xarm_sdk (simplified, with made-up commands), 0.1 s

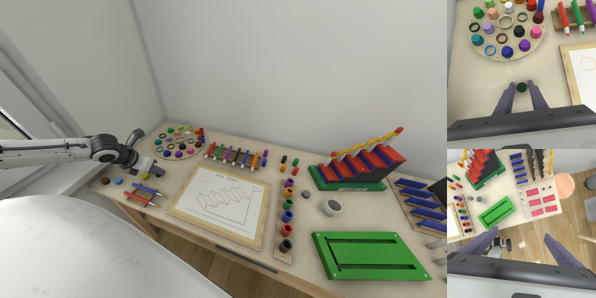R 329 -419 1107, 17 -4 -98, -26 -97 0, 128. L 358 476 775, 43 8 -90, 18 -98 0, 37. Base. Head 29 43. Camera 143 40 1277, 64 35 -68, 48 -88 0
right.set_servo_cartesian([328.8, -418.9, 1106.8, -179.9, -10.0, -15.1])
right.set_gripper_position(850)
left.set_servo_cartesian([358.3, 475.9, 775.2, -180.0, -26.0, 10.5])
left.set_gripper_position(247)
base.move(0.0, 0.0, 0.0)
head.move(28.6, 43.2)

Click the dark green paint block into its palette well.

right.set_servo_cartesian([328.5, -419.1, 1106.6, -179.9, -10.0, -15.1])
left.set_servo_cartesian([358.3, 475.9, 775.4, -180.0, -26.0, 10.5])
left.set_gripper_position(1)
base.move(0.2, 0.0, 0.0)
head.move(28.5, 43.2)
